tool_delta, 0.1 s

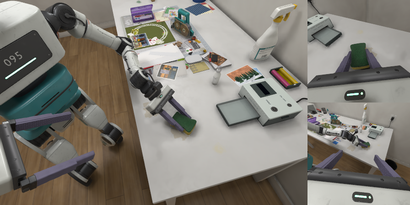R -231 369 186, 63 54 56, 62 9 -78, 128. L 74 616 347, 67 57 -47, -57 0 -82, 54. Camera 635, -7 80 60, 100 9 0

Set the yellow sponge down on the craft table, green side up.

R500500501 L508511514501500500498
